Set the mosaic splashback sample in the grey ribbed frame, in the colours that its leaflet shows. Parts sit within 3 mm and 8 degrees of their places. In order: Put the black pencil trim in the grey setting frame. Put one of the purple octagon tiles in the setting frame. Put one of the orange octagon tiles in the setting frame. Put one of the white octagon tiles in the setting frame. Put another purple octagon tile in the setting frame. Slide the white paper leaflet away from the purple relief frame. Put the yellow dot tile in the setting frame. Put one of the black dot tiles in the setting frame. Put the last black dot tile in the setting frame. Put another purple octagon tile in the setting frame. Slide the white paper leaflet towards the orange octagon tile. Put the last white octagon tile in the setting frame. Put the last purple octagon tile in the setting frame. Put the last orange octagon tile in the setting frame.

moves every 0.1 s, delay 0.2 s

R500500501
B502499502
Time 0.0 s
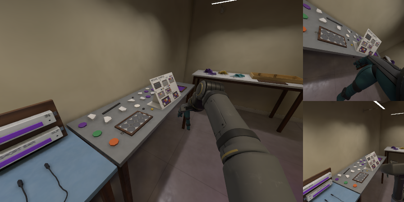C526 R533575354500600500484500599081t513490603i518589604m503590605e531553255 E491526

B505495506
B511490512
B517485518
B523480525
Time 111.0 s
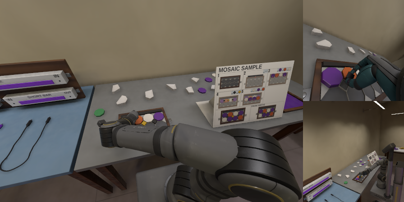C544 R475615327490594532552477582008t513525604i513553605m506538553e537550262 E488544

hold
hold
R500505499
R499509498500501500500
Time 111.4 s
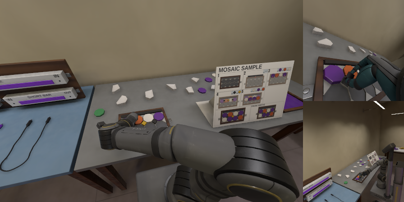C544 R474616326490594532552478582008t513525604i513553605m506538553e536550262 E488544

R499511498
R499510499t500508498i501492498
Rt500503499i500497499
R500503500t500499500i500501500
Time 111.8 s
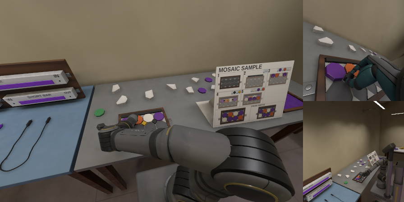C544 R474619326490594532553478582008t513525604i513553605m506538553e535550263 E488544

Rt500499500i500501500
Rt500498500i500502500
Rt500498500
hold
Ri500501500
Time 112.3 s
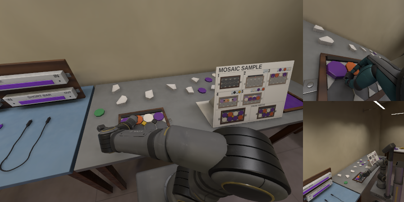C544 R474620325490594532553478582012t512522604i513555605m506538553e534550263 E488544

hold
R501499501
Ri500502500
R501498501
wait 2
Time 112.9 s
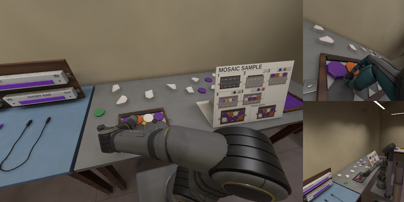C544 R474619325490594532553478582013t512522604i513556605m506538553e535550263 E488544

Rt500499500m500499504
Rm500500505
Rm499500506
R500499501t500496500i500504500m499500505
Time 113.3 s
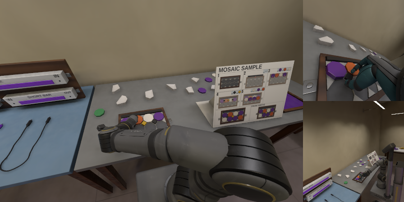C544 R474619325490594532553478582013t512521604i513557605m506537556e535550263 E488544

R500494501499500499500t501490500i500510500m500500502
R498488501499500498500m500500502
R491487503498500497500m500500502
R483489506498500497500t500497500
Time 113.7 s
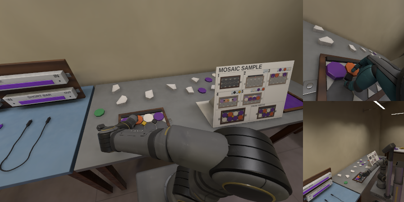C544 R474618326491594532553478582024t513514604i513565605m505537560e535550263 E488544

R477494508497500496500
R476498508498500496500m500500501
R480500507498501497500
R484501505
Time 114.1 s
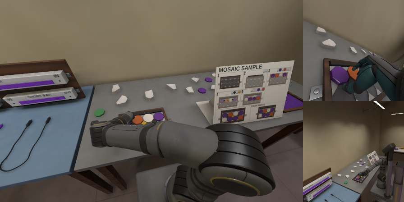C544 R468615327495595529552477582028t513511604i513567605m505537562e528550265 E488544

R490500504499500499500
R494500503
R497500502
hold
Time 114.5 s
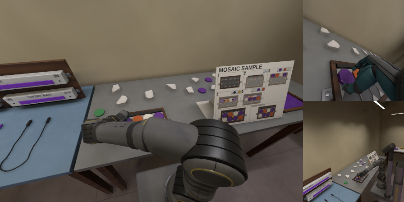C544 R464615328497596528552477582029t513511604i513567605m505537562e524551267 E488544

hold
hold
R501504501
R501508502
R502509504
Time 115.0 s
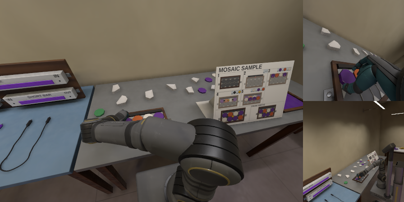C544 R463616328497596528552477582029t513511604i513567605m505537562e523551267 E488544

R503507505
R503504505
R503502505
R503500505
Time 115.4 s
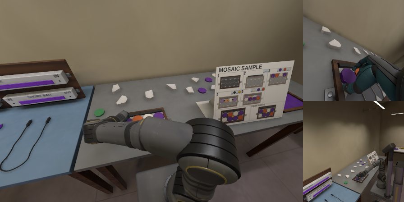C544 R464618329497596528552477582029t513511604i513567605m505537562e522551268 E488544

R504500505
R503500504
hold
R500499500
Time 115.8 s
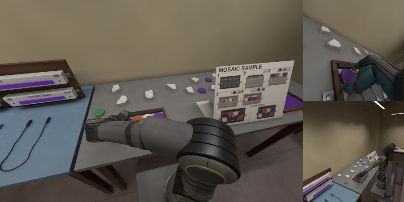C544 R464618331497596528552477583029t513511604i513567605m505537562e523551268 E488544

R498498497
R498494496
R498490496
R499490498
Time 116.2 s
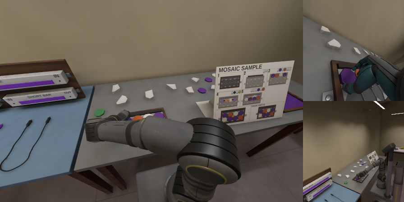C544 R464618330497596528552477583029t513511604i513567605m505537562e523551268 E488544

hold
hold
hold
hold
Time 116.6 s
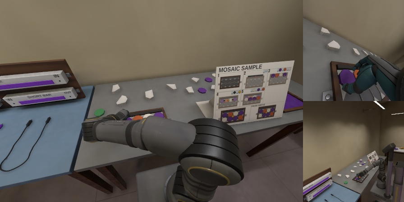C544 R464615329497596528552478582029t513511604i513567605m505537562e523551267 E488544

R503492502499501499500t500497500i500503500
R508486505497501497500t500492500i500509500
R524485515495502495500t500490500i500510500
R541490526493502494500
R555494534491502492500i500503500
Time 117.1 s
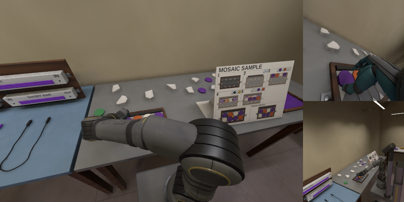C544 R465613330499596527552478582036t513507604i513573605m505537562e525550267 E488544

R563497538491502492500
R566499540490502491500
R567500540490502491500
R567500540490502491500
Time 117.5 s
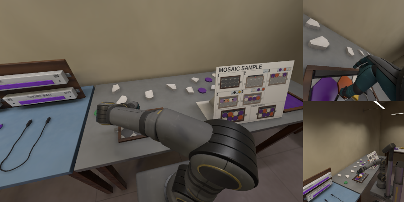C544 R481611340507598518552481583044t513501604i513578605m505537562e530550266 E488544

R567500540491502491500
R567499540491502491500
R567500541491502491500
R567500540490501490500
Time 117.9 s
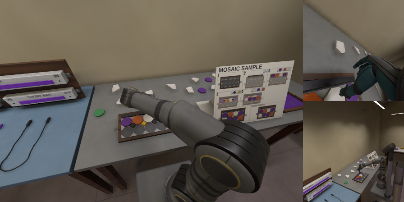C544 R502611352517598507552485584044t513500604i513578605m505537562e531550267 E488544

R567500540491501490500
R567500540491501490500
R567500541491501491500
R567500541491501491500
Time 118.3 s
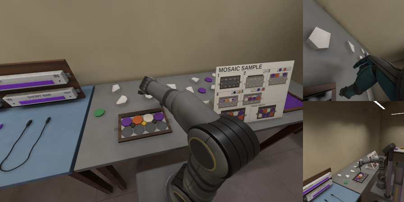C544 R523611365527596496552489585044t513500604i513578605m505537562e527551273 E488544

R567500541491501491500e481513540
R567500540491500490500
R567500541491500490500
R567500540491500490500
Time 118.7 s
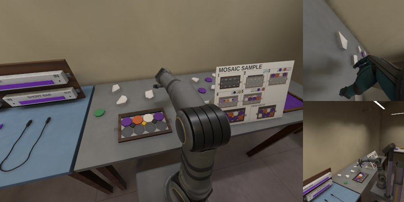C544 R544611377536592485553493585044t513500604i513578605m505537562e522554285 E488544

R567501541491500490500
R566503540491500490500
R564505540491500491500
R558508536492500492500
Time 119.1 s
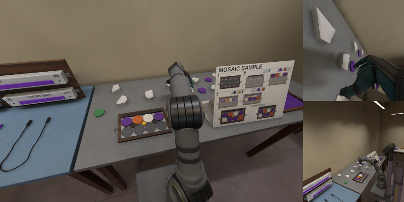C544 R567608392545586476553496585044t513500604i513578605m505537562e523561305 E488544

R549511530493499493500
R536512522495499494500
R524512515497499496500
R513510509
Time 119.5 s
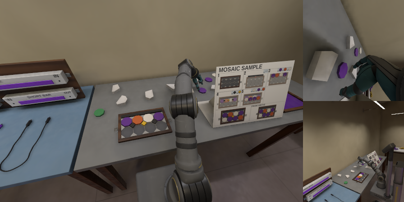C544 R585610403552579468553500585044t513500604i513578605m505537562e530573319 E488544

R507507505
R503504502500500499500
hold
hold
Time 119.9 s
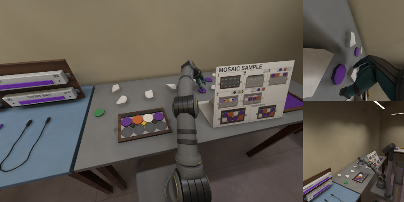C544 R590613406554577466553500585044t513500604i513578605m505537562e532577322 E488544

hold
R499506500500501500500
R498512499500502500500
R498517499500503500500
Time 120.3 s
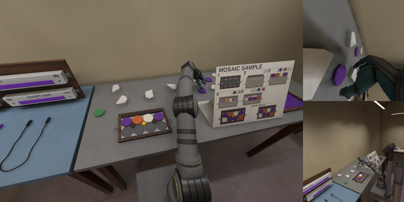C544 R590614406555577466553500585044t513500604i513578605m505537562e532577322 E488544

R498517499t500504500i500495500
R499514500t500506500i500493500
R500510500t500506500
Rt500505500i500493500
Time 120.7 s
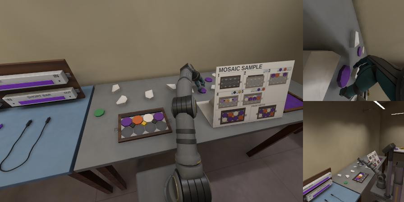C544 R590619405554577465555500584041t513502604i513575605m505537562e531578323 E488544

Rt500505500i500494500
Rt500500501i500498500
R500501500t501505500i501494500m500500499
Rt501510500i501489500m500500497
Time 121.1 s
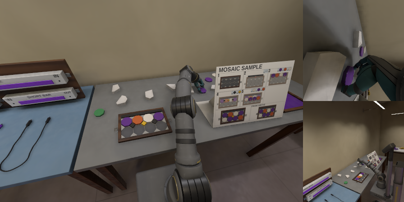C544 R590620406554577465555500583035t512506605i512570605m505537562e531579323 E488544

Rt501513499i501487499
Rm500500497
Rt501513499i501487499m500500497
R500499500
R500493500m500500497
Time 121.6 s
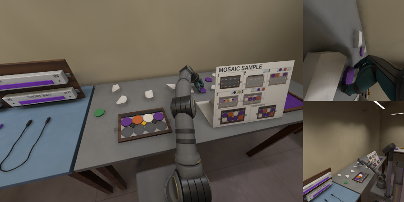C544 R590621406554577465555500583033t513507604i512569605m505537559e531579323 E488544

R499484499
R492473493
R482466485m500500498
R467470474501500499500
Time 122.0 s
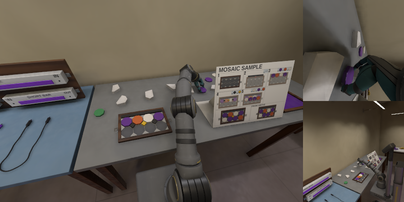C544 R589617405554577465555500583033t513507604i512569605m505537556e531578323 E488544

R454479465
R445489458501500499500t500513499m500501498
R442495455
R440498453
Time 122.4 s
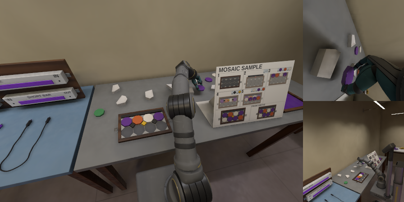C544 R577609396555577466555498584033t513507604i512569605m505537554e523566312 E488544

R440500453501500499500
R440500453
R440500454
R440500454501501499500
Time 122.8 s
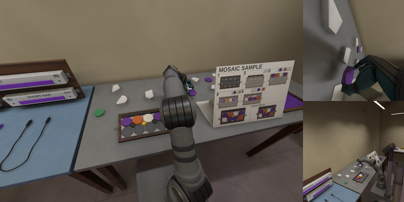C544 R558609382556577468554496584034t513507604i512569605m505538553e517557297 E488544

R440500454
R440500454
R440499454501500499500
R440499454
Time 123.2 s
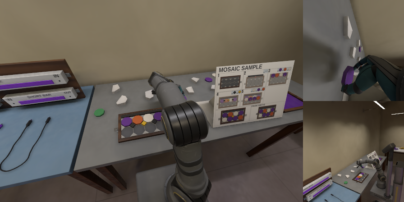C544 R539609367556577469554495584034t513507604i512569605m505538553e519552285 E488544

R439499454501500499500
R439500453
R439500453501501499500
R440500454
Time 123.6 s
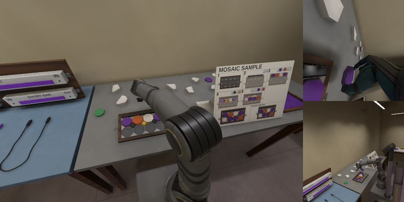C544 R521609353557577470554493584034t513507604i512569605m505538553e520550280 E488544

R440500454
R440501454500500499500
R441503455501500499500
R447506460
